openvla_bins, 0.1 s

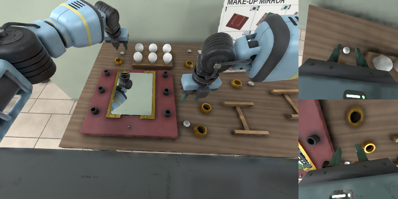R 164 -3 450, 0 52 85, 100 -6 3, 43. L -157 -293 633, 2 12 99, 100 4 -2, 43. Base. Camera 1228, 0 -52 -85

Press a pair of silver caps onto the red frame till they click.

126 135 121 128 112 103 100 128 128 128 128 128 128 100 128 128 128
